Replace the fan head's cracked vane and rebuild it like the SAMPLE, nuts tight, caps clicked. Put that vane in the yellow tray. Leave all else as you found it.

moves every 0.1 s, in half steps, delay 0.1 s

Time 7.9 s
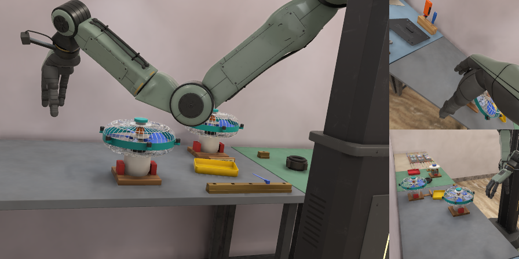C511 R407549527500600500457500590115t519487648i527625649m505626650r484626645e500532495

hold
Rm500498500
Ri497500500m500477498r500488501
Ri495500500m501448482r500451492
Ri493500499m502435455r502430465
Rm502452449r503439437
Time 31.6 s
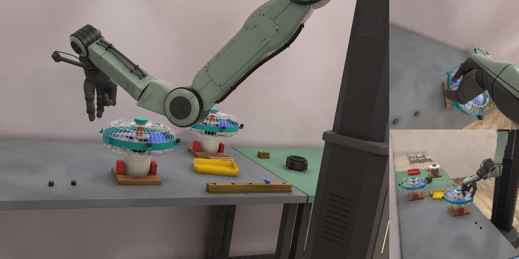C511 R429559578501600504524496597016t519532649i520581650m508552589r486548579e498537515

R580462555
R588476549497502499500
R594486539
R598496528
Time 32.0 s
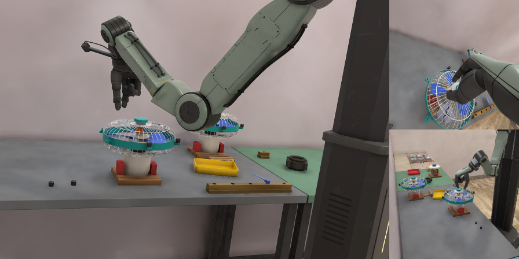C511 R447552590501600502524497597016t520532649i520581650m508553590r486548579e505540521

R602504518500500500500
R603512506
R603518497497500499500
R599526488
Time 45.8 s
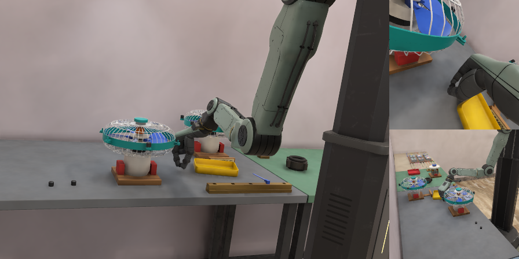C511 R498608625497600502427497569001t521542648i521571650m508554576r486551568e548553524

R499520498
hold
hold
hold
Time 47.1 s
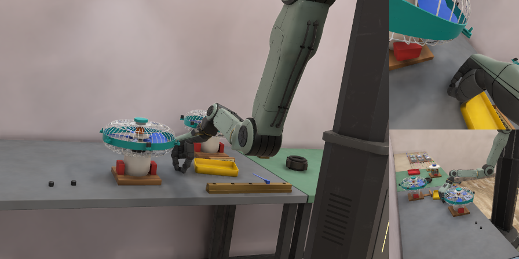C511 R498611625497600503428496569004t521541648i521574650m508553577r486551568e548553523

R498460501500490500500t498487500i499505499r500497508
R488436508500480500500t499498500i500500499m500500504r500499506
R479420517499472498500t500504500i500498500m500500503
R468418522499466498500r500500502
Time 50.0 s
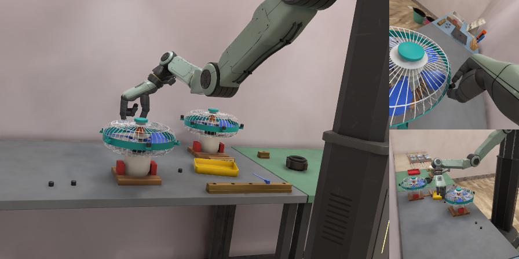C511 R450575625500600499403500476010t520536649i520578650m508552589r486548580e519522562

Rt500504500i500496500
Rt500504500i500496500
Rt500504500i500496500
Rt500504500i500501500
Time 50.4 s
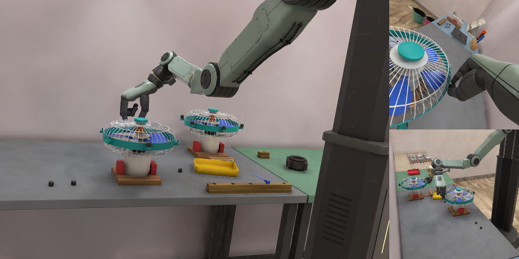C511 R450575625500600500403500476003t519541649i521574650m508552590r486548580e519522562

Rt501504499i501496499r500500499
Rt501510497i502489497m500500497r500500497
R500498500t502515494i503483494m500499496r500500496
R500494500t502516494i503483494
R500492500t501517494i502482494m500500496r500500496
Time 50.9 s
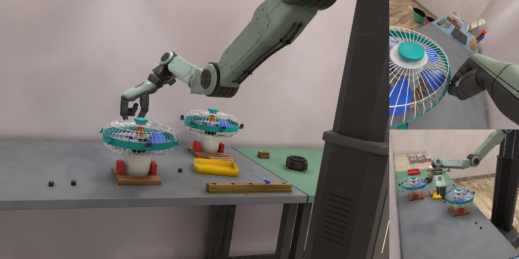C511 R450575625500600500403500476000t520543649i522572650m508552588r486548578e519522562

R500490500m500500496
R500490500r500500497
Rt502514495i503486495m500500496r500501497
Rt502509497i502491497r500501497
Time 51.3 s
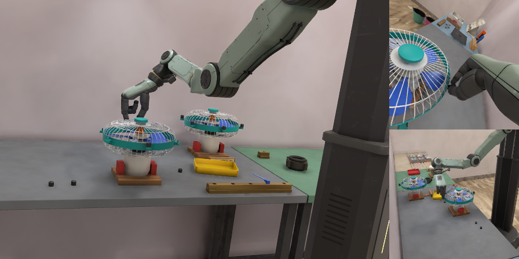C511 R450573625500600500403500476000t519544648i521571650m508552583r486548573e519522562

Rt502507498i501493498m500500496r500501497
R500498500t501506498i500494498m500500496r500501497
R501486502t501505499i500495499m500501497r500501498
R503476505500502500500t501504499m500501499r500502499
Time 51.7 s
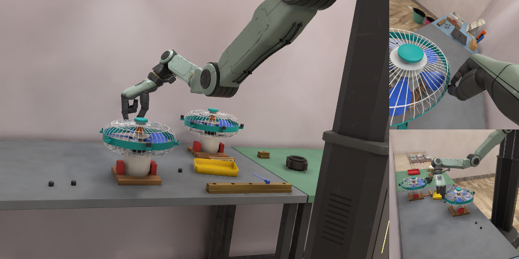C511 R450573625500600499403500476000t520543648i521572650m508552578r486549570e519522562

R511482519500508500500i501496499m500501502r500501501
R524496535501514502500t501504499m500500503r500500502
R541514549501520502500i500496499m500500503r500499503
R557528555501528502500m500500503
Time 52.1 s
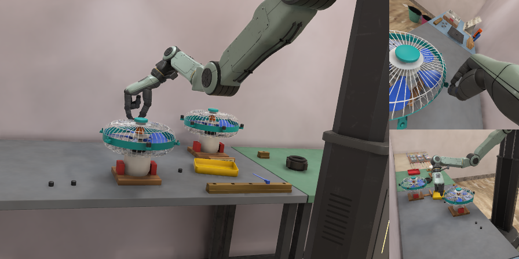C511 R452570628500600500402500480001t520542648i522572650m508553578r486551569e521521563

R568542545499532503500r500499502
R572550530501534502500
R570556515503536501500
R566562504501536502500
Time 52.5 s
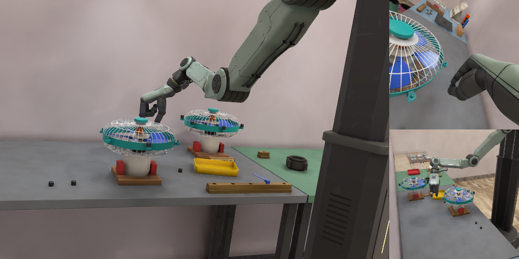C511 R467578639498600500400498505001t520542648i521572650m508553581r486550572e530526562

R559570494501534502500t500504499
R554576487501534502500t500503499
R542582486501532502500t500504499
R530580488502528499500
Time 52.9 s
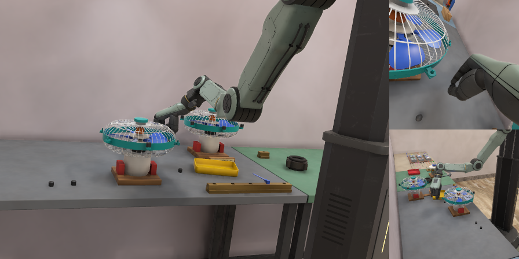C511 R480593638496600500405496532001t520542648i521572650m508553582r486549572e538538551

R515568490502522499500
R506550495502514499500
R501532497500506500500i501495498
R499520498
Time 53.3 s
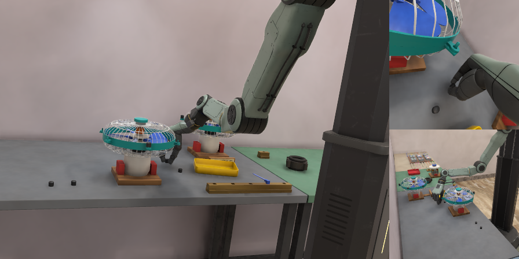C511 R485607637496600501412496547001t520542648i521572650m508553582r486549572e541543544

Ri501496499
R500502500
hold
hold
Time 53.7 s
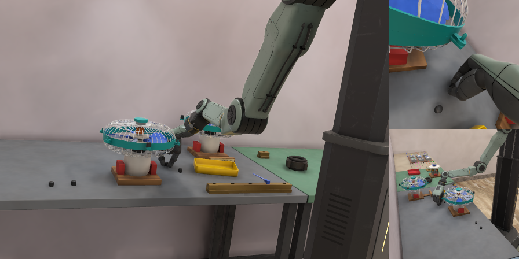C511 R485611636496600501412496548001t520542648i522572650m508553582r486549572e541543544

Rt500503499i500497499
Rt500501500i500499500
Rt500499500i500501500
hold
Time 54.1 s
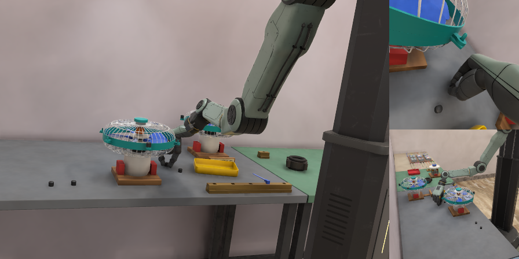C511 R485611636496600501412496548001t520542648i521572650m508553582r486549572e541543544

Rt500498500i500501500
R500500500t500498500
Rt500496500i500503499
R500496500t500491500i499506499m500500502r500500502
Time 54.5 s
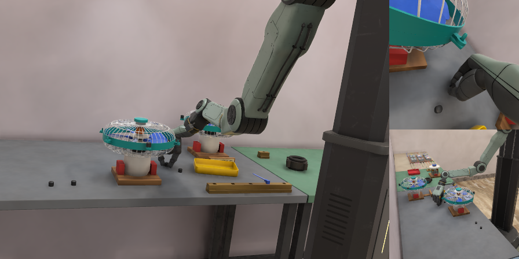C511 R485611636496600501412496548003t520541648i521574651m508553582r486549572e541543544

R499478498t500488500i499507499m500499504r500499505
R499454498t500492500i499505500m500498505r500499505
R497428495t500497500m500499504r500499504
R498408487t500501500m500500503r500500503
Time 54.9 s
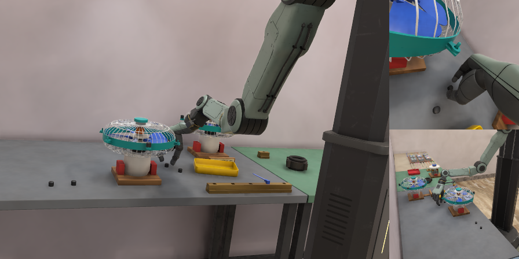C511 R485606636496600502412496548016t519531648i521581650m508552585r486548577e541544543

R495400476500500500500m500501502
R493400466m500501502
R492402455
R490408447
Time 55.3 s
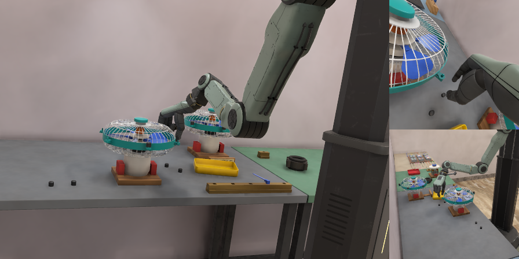C511 R484584631496600503413495548016t520531648i521581650m508552588r486548579e541546540

R488416437497494499500
R485422427497488499500
R485432418497478499500
R482442411496470497500
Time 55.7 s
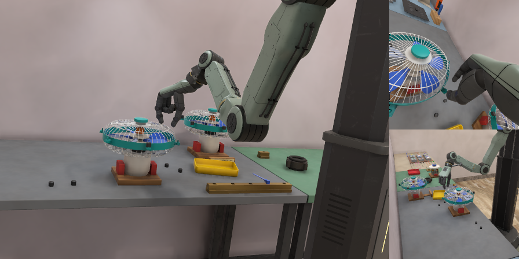C511 R481565618496600503411495545016t520532648i521581650m508552589r486548580e540548535

R482452407498466496500
R480464403498462496500
R480480399496462497500
R479492397496462497500
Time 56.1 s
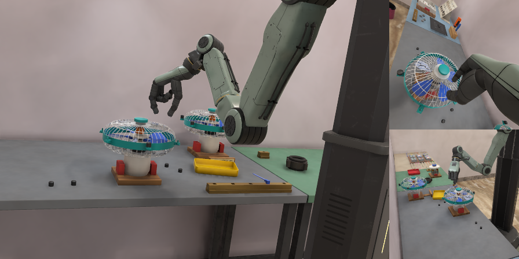C511 R477555597498600502402497521016t520532648i521581650m508552589r486548580e538549532

R479508397497462499500
R480524399497462499500
R483540408496466497500
R486550425496470497500
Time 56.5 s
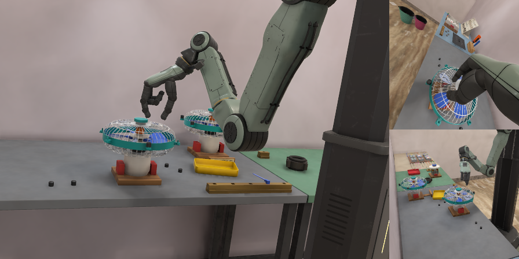C511 R473556575499600501400499493016t520532648i521581650m508552589r486548580e538552523

R490550452497478499500
R496540478498488501500
R499522494498494501500
hold
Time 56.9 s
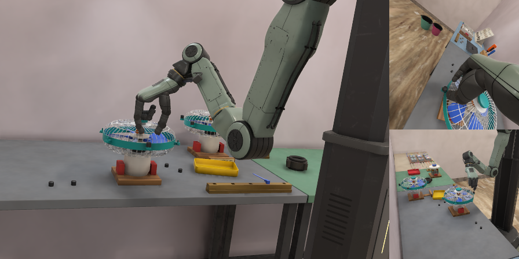C511 R471566564500600500403500477016t519532648i521581650m508552589r486548580e540555516

hold
R501516497
R504532494
R505536493t500504500i500496500
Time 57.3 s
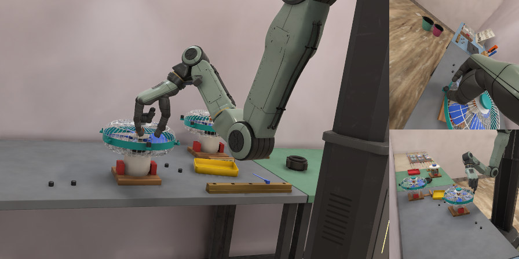C511 R471568563500600500403500476016t519532648i521581650m508552589r486548580e541555515

R505530496
R504518498
R502506499t500503500i500496500
Rt500503500
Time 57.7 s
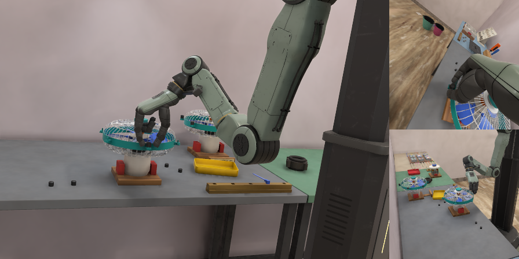C511 R472574562500600500403500476011t520535648i521578650m508552589r486548580e544556511

Ri500496500
R500500500t500503500i501496500
Rt500503500i501496500
Rt500503500i500501500
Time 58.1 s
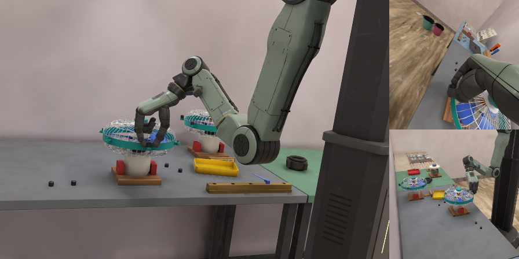C511 R472574562500600500403500476007t520538648i521574650m508553589r486548580e544556511

Rt499503500
Rt499503500
Rt500503500
R500498500t500499500
R500494500t501505498i501493498m500500499r500500499
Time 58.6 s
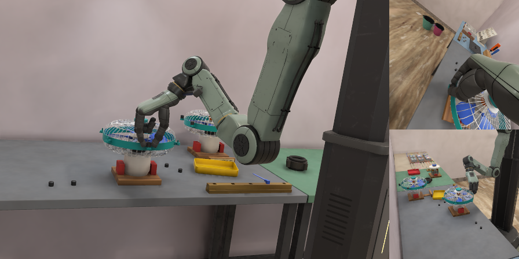C511 R472575562500600500403500476003t519542648i521575650m508553589r486548580e544556511

R498492501t501510497i502488497m500500496r500500496
R500492500t501511497
R500494500t501512497i501489497m500500496r500500496
Rt501513496i501487496m500500496r500500497
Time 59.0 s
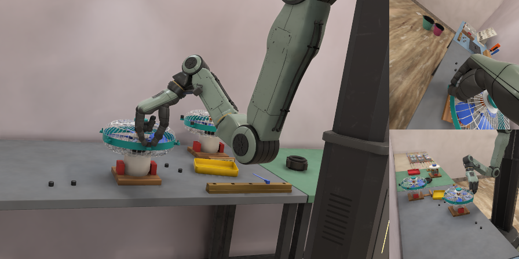C511 R472574562500600500403500476001t520543648i522572650m508553587r486549577e543556512

Rt501515495i502486495m500500496r500500497
Ri503485495m500500496r500501497
Rt501511496i502489496m500500498
R500498500t500504499i500496499m500500501r500500501
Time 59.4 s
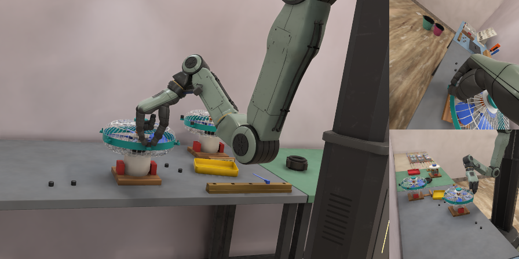C511 R472573562500600500403500476000t520544648i522572650m508553582r486549573e543556512

Rt500499500i499501500m500500502
R500500500m500500502
Rt500499500i500501500
R498504501i500501500
R498506501t500503499i500497499m500500507r500500506
R498508501t501512497i502489497m500499504r500500504
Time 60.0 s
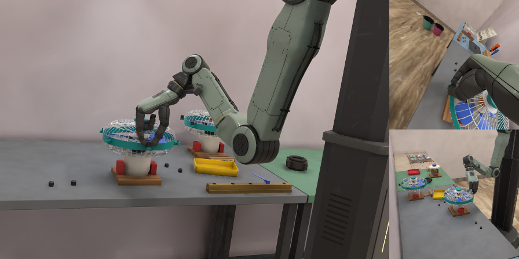C511 R472574562500600500403500476003t520541648i521574650m508553583r486549574e543556512

R497508499t502520494i503481494m500500499r500501499
R497506499t502522492i503480493m500500496r500500496
Rt502522492i503481493m500500496r500500497
Rm500500496r500501497
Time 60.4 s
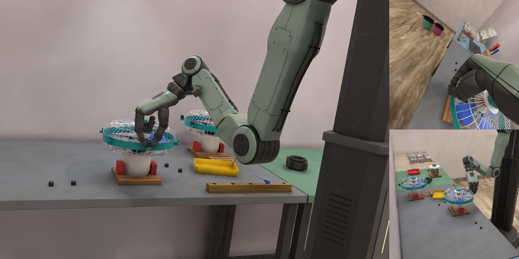C511 R472574562500600500403500476000t520543648i522571649m508553584r486549575e543556511

Rr500501497
Rt502522492m500500496r500501497
Rm500500496r500501497
hold
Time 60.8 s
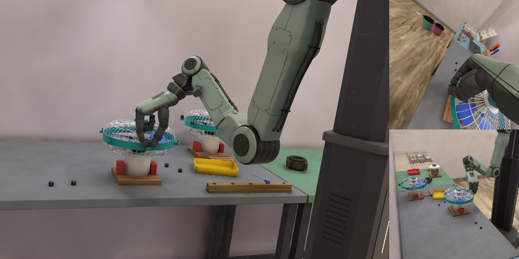C511 R472574562500600500403500476000t520543648i522570649m508553580r486550571e543556511

Rm500501497r500501497
R498498501
R498494501
R498494501
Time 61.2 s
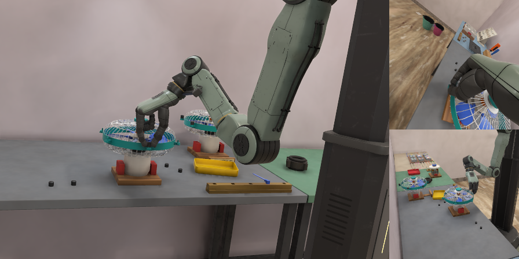C511 R472574562500600500403500476000t520543648i522571649m508553577r486551568e543556512

hold
hold
Rt502517494i502486495
R497498499t501506499i501495499
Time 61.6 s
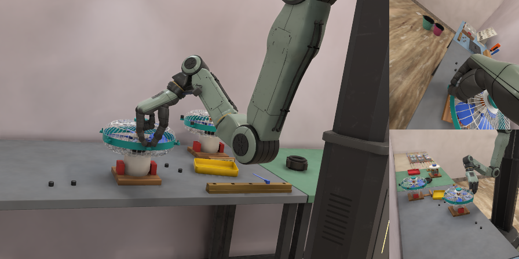C511 R472574562500600500403500476000t520543648i522571649m508554576r486551568e543556512

Rt500499500i500501500
R500502500
R500504500t500499500
R500506500t501507498i500496499m499499513r500497512
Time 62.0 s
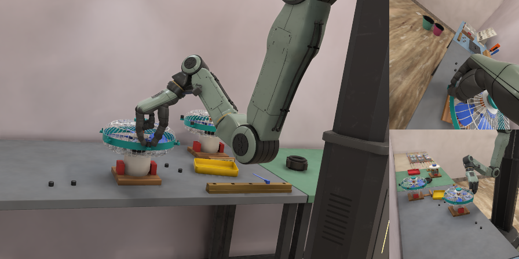C511 R471574562500600500403500476003t519541649i522573650m508554576r486551568e543556512

R501506502t502521493i502482494m500499511r500497509
R501506502t504533486i505471487m500500505r500499504
Rt504536484i506467484m500500496r500500497
R498504501m500500496
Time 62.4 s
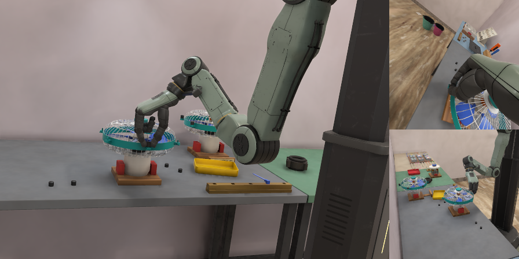C511 R472575562500600500403500476000t519544648i521571649m508553585r486549575e543556511

Rm500500496r500501497
Rt509534485m500500496r500501497
Rr500501497
R499502503m500500497r500501497
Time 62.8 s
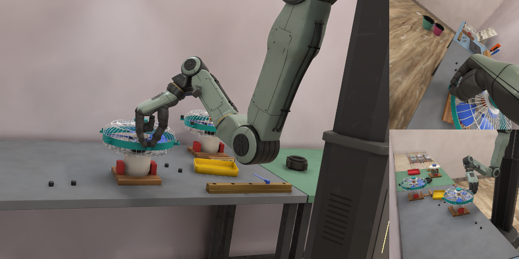C511 R472575562500600500403500476000t515544647i523569649m508553579r486550571e543556511

hold
Rt511534484m500501498r500501498
hold
hold
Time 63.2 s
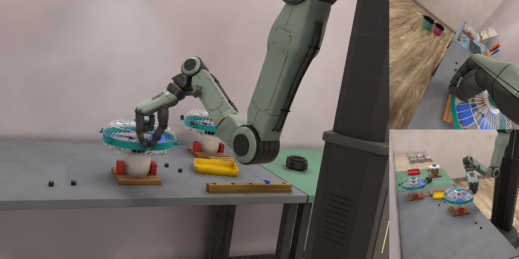C511 R472575562500600500403500476000t515544648i523569649m508553577r486551568e543556511

R499496503
R499490503
Rt512534484i505469485r500501499
R500496500
